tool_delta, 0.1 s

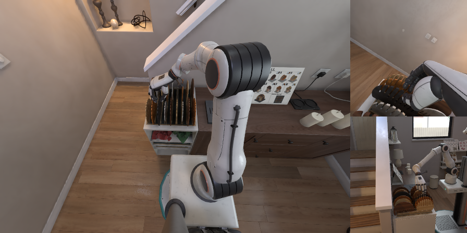R -111 602 526, -11 99 -8, -99 -11 4, 12, tips 21 50 176, 34 83 178, 9 83 178, -14 57 94, -30 55 85. Base. Camera 811, 0 84 54, 100 0 0

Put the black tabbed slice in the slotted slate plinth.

R498498515500500500500t501500501i500500500m500500500r500500500l500500500 B500500500
